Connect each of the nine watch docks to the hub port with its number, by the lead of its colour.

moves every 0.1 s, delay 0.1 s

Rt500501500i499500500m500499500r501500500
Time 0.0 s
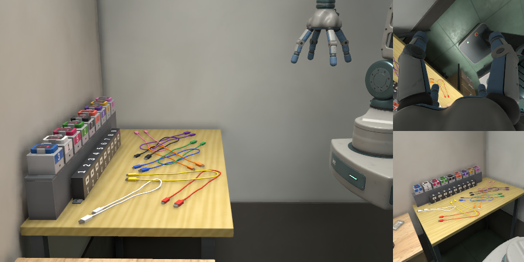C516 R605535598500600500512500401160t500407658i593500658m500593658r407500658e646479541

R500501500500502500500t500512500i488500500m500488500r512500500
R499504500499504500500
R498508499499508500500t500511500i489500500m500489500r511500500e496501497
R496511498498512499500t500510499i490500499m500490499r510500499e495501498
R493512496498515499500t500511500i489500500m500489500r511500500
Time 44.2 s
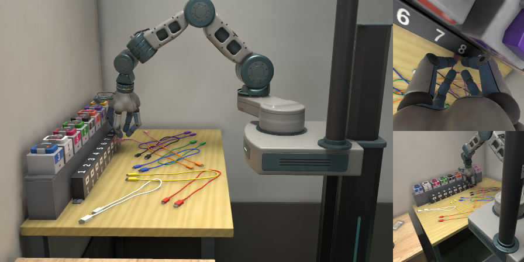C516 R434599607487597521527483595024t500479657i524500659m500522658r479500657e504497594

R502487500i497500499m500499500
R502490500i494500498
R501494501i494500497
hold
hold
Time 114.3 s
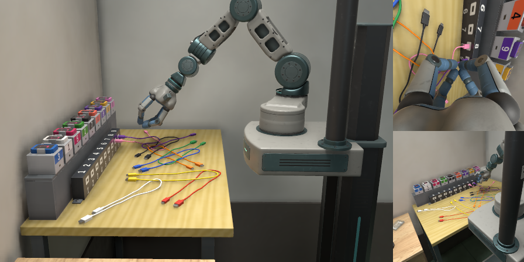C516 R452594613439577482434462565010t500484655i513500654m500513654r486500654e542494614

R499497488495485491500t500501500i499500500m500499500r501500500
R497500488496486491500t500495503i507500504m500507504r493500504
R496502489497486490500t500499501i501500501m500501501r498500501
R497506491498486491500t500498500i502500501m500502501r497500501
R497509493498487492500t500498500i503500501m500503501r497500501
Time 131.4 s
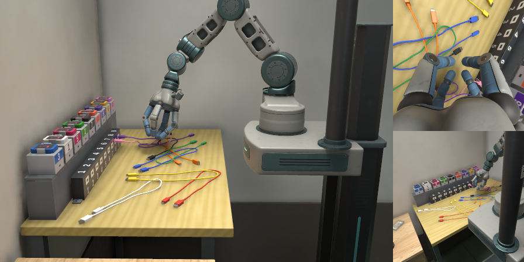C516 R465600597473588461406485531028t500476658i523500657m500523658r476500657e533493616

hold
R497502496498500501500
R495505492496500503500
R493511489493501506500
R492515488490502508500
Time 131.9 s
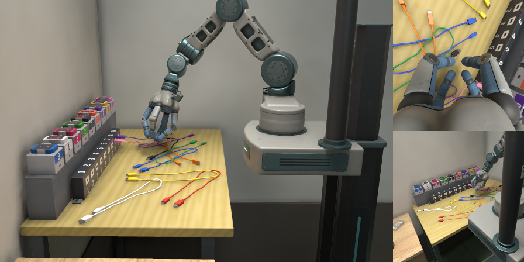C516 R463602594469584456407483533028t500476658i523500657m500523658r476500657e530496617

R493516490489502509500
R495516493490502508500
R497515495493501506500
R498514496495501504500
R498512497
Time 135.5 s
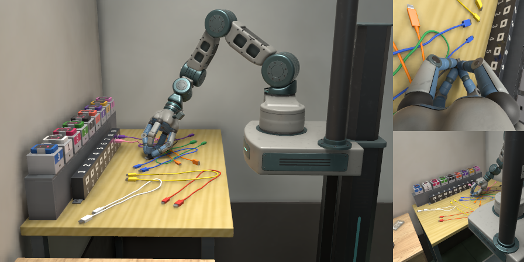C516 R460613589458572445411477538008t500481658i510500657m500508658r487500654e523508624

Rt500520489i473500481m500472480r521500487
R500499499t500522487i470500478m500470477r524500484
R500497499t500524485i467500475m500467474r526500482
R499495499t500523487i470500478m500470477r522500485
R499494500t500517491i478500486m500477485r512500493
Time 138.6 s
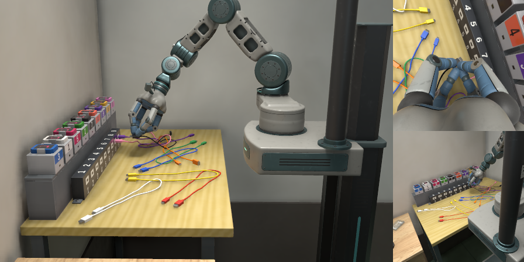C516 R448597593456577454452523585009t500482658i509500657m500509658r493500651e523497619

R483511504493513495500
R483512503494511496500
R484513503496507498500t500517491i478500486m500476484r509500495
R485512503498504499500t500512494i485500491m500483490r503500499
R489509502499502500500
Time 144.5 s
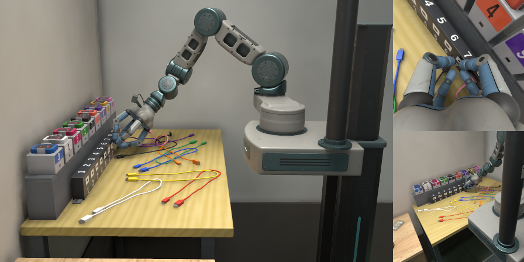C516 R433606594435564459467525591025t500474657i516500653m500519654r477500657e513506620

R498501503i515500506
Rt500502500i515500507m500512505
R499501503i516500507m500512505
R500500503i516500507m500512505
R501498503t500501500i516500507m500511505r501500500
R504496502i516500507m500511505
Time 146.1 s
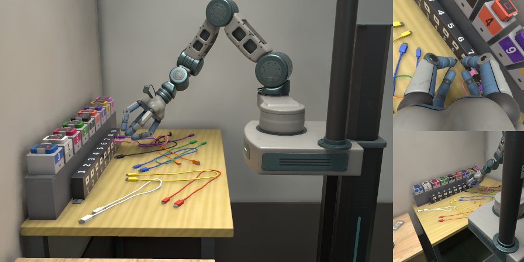C516 R443598595435564459467525591027t500477657i523500658m500523658r477500657e523498620

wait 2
R501500499501498500500
R503501497505494500500
R505502495511488500500
R509502492518481500500
R512502491524474500500
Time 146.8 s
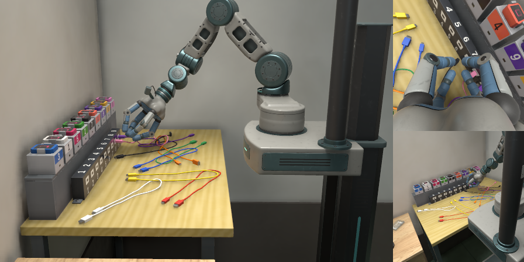C516 R445599593442570459452511587027t500477657i523500658m500523658r477500657e524497618

R516501491528468500500
R519499494530463500500
R522496497531459499500
R524491499530456497500
R525486501529455496500e515489483
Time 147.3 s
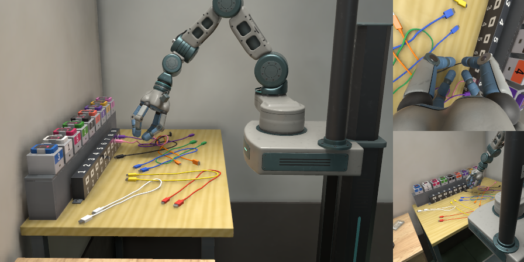C516 R456598591467589470408476532027t500477657i523500658m500523658r477500657e529489609

R526482504526456494500e517491485
R527478505523459493500
R525476504519462492500
R524477502515466492500
R522478502512471492500
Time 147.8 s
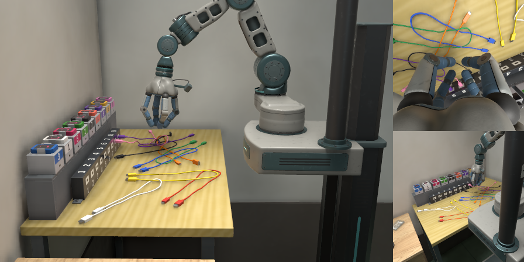C516 R470587594491599492412488455026t500477657i523500658m500523658r477500657e538484602

R519481501509477493500
R514486500505484494500
R509492500503491496500
R504496500501496498500
hold
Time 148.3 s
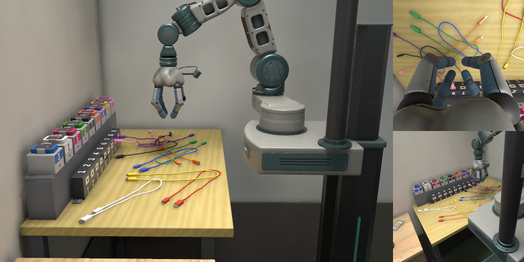C516 R477580594500600500426499433026t500477657i523500658m500523658r477500657e541482601

hold
hold
R499500500500502500500t500501500i497500499m500497499r502500499
R499500500499505501500t500504498i493500497m500492497r507500497
R497501499497508503500t500501500i497500499m500496499r502500499
R495501499495511504500t500504499i494500498m500494498r506500498
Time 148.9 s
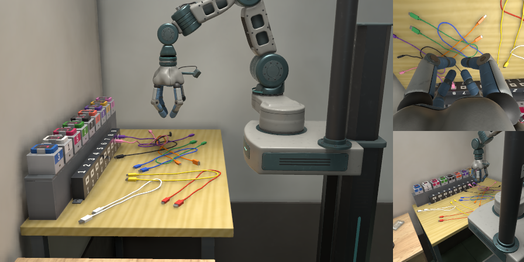C516 R477580594498600498422497438019t500480656i519500656m500518656r481500656e542482601

R491502500494514504500t500505498i493500497m500493496r507500497
R489502500493515505500t500499501i503500502m500504502r497500502
R487503500493516505500m500506502
R487503500493516505500m500507503
R485504500493516505500
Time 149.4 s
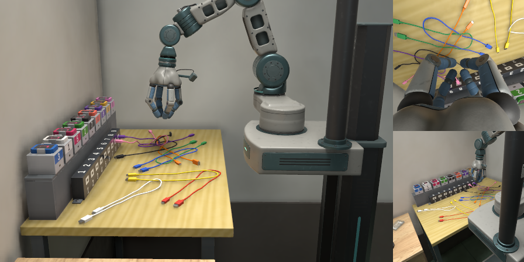C516 R470582594488599488409484462022t500479657i520500657m500520657r480500657e541483603

R484505500492516505500
R484505500492516505500
R484505500493516505500e497506504
R484505501493516505500
R485506501492516504500
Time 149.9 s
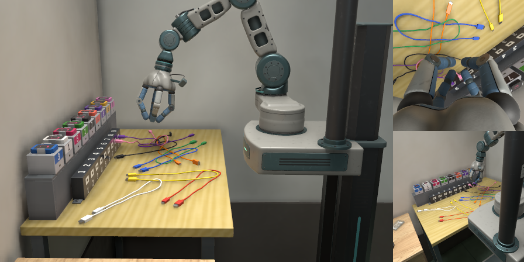C516 R462584593475595480404473493023t500479658i521500658m500521657r479500657e539485605

R484507501492516504500
R483507501492516504500
R484507501493516504500
R484508502493516504500
R485510502492516504500
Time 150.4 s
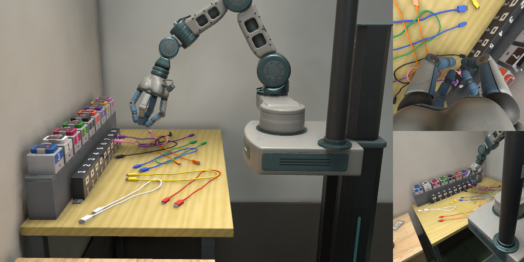C516 R453588594463590477409469526023t500479658i521500658m500521657r479500657e534487607

R486510502492516504500
R486511503492516503500
R487512502492516503500t500498500i502500500m500502500r498500500
R489514502493515503500
R492514502494514503500t500498500m500502500
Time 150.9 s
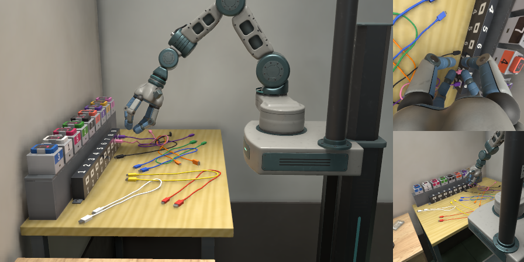C516 R445594595451584476422470555026t500478658i522500658m500522657r477500657e529490608

R494513502495511502500
R496512502496509502500
R499509501497506501500
R500506500498504501500
hold
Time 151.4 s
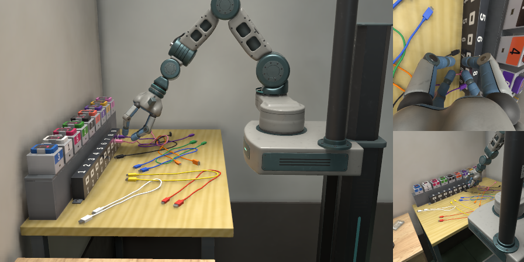C516 R443600595446581478432473568028t500477658i523500658m500523657r477500657e525493608

hold
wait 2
R500500500
R498501499499500501500
R495504498499501502500
R490508497498502506500e494511501
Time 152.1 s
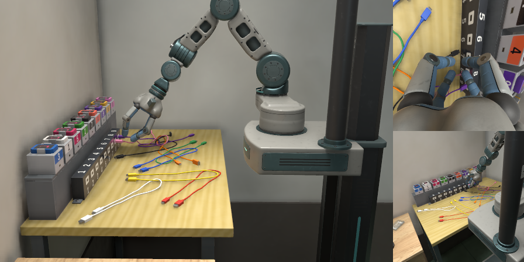C516 R442600595444580478433472569028t500477658i523500658m500523657r477500657e524493609

R487513494497503510500
R489515494496504513500
R491517494496505513500
R493517496497504510500
R496515497498502507500
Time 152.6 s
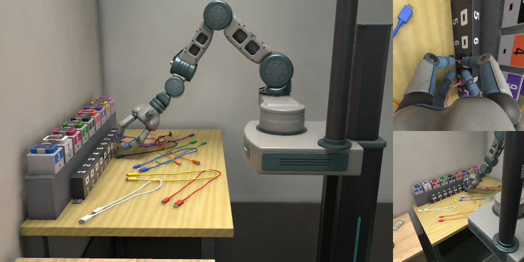C516 R436608592429566478444465575028t500477658i523500658m500523657r477500657e518503609

R497513498499501505500
R499511499
R499508499
R499505500
hold
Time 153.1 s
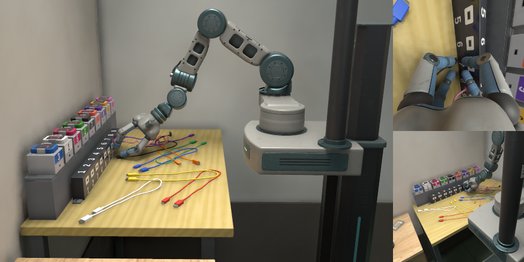C516 R435612592425563478447463576027t500477657i523500658m500523657r478500657e514507609

hold
Rt500504500i494500500m500495500r503500501
R500503500r504500501
Rt500504500
Rt500504500i494500499m500495500r505500500
Rt500504500i494500499m500495500r506500499
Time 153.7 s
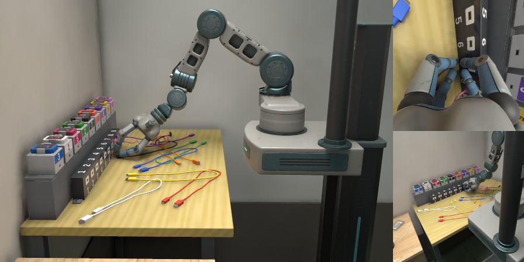C516 R435613591426563478446464576019t500481657i518500658m500519657r481500658e514508609

Rt500505500m500495500r506500499
Rt500499500i495500500m500495500r507500499
Rm500495500r507500499
Ri496500500m500495500r508500498
Ri495500500m500495499r509500498
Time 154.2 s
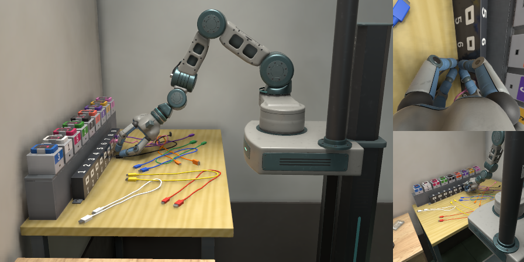C516 R435613591425563478447464576012t500481658i511500657m500513658r484500659e514508609

Ri495500500m500494500
Rm500494499r507500499
Rt500505498i493500496m500492496r507500496
Rt500514493i479500486m500479486r520500487
Rt500522488i468500476m500468476r531500477
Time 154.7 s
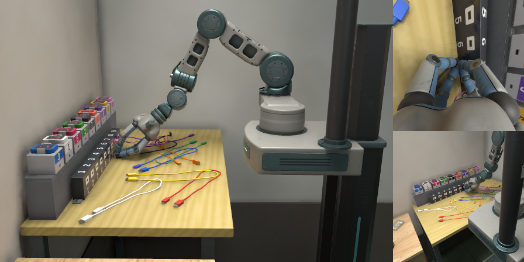C516 R435613592425563478447464576012t500480658i509500659m500511659r489500658e514508609

Rt500525485i466500473m500465472r534500474
Rm500465473
Ri468500475
R500502500r531500476
hold
hold
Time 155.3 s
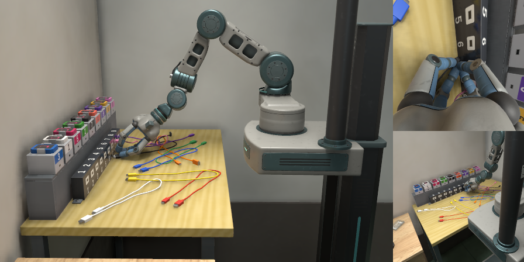C516 R435613592425563478447463576011t500480658i507500657m500510658r492500656e514508609

R501503500
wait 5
R500500500
R500498500
R500496500
R500495500t500520489i474500482m500472481r524500483
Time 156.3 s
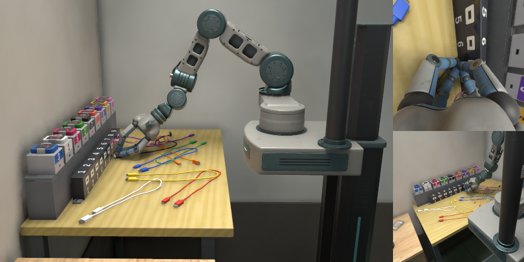C516 R435612592426563478446464576011t500480658i507500657m500510658r492500656e514507609

R499491499t500514493i482500489m500480488r516500490
R497486499t500513494i485500491m500483490r514500492
R495484498
R495485499m500482489
R494488499t500514493i482500489m500480488r516500490
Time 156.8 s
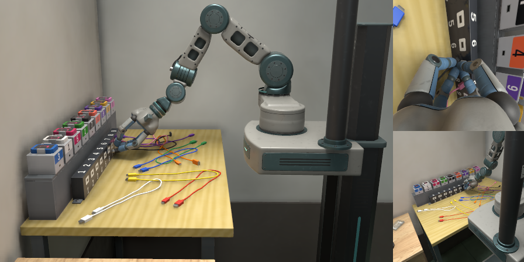C516 R434606591426563478446464576012t500480658i507500657m500511658r492500656e517502608

R494491499t500516491i479500486m500476485r520500487
Rt500519490i476500484m500473482r523500485
Rt500521488i473500480m500470479r526500482
Rt500515491i470500477m500467476r528500479
Rt500498503i498500500m500495499r502500501
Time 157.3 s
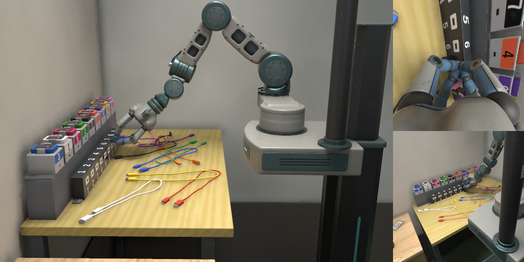C516 R433604591426563478446464576004t500488654i507500657m500511658r493500656e518501608

hold
Rt500499502
Rt500504500i497500499
R498502501t500505500m500494498
R499504501500501500500
R499504501t500506500r504500499
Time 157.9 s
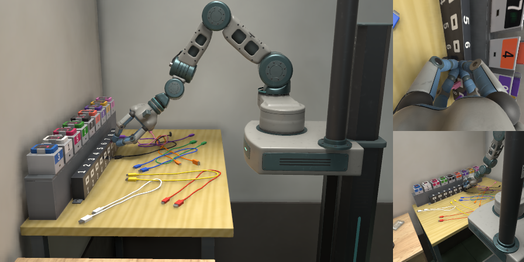C516 R433604591426563478446464576006t500487658i509500659m500512660r491500659e518502608

Rt500507499r503500499
R499501500i497500498m500495497r503500498
R500500500t500507497i492500496m500489495r508500496
Rt500507496
Rt500506496r508500496
Rm500490495
hold
Rt500505497i493500496m500491495r507500496
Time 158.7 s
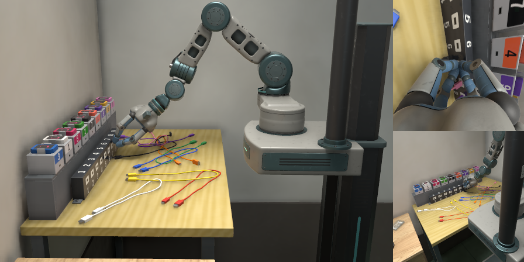C516 R433605591425563478447464577005t500488659i509500659m500512660r491500659e517502608

Rt500500498i500500497m500498496r500500497
Rt500492499i510500499m500508498r490500499
Rt500488499i515500499m500513498r485500499
Rt500490500i514500500r486500500
Rm500510500
Rm500508501
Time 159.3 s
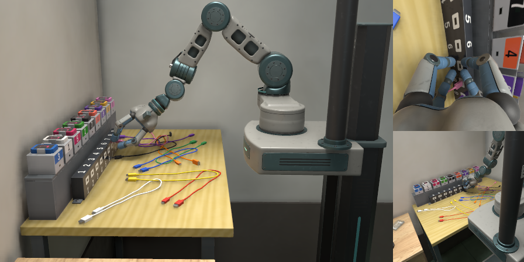C516 R434605591426563478447464577024t500476658i523500657m500520656r477500657e517502608

Ri501500500m500508502r499500500
hold
R499501501
R499504501i499500500m500507503r501500500
R502511502m500508504
R503516501
R503520501
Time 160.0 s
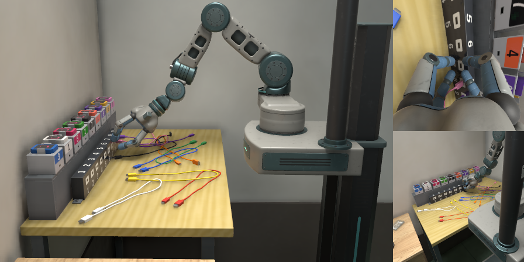C516 R434606592425562478448463577028t500476658i527500658m500524657r476500657e516504608

R500516500m500501501
R501508500m500501500
R500505500m500499500
hold
R500502501m500498499
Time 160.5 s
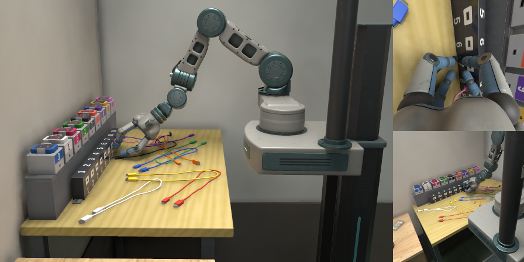C516 R435612591425563478447464577029t500478657i524500657m500526658r476500657e514507609

R501497501500500499500
R503492501501500497500
R506484501502500494500m500499500
R510479502503500491500
R514478504503500489500
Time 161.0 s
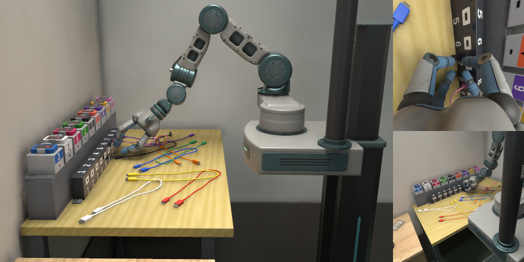C516 R437608592429568479445465576029t500476658i524500657m500524657r476500657e519499607

R515481504503500488500
R513486503503500489500
R509491503502500492500
R505495501501500495500
R502498501501500497500
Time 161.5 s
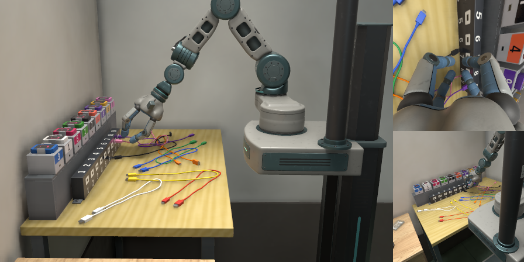C516 R443600594442579483439472574028t500476658i524500657m500523658r476500657e526492606

R500499500
R500500500500500499500
hold
hold
hold
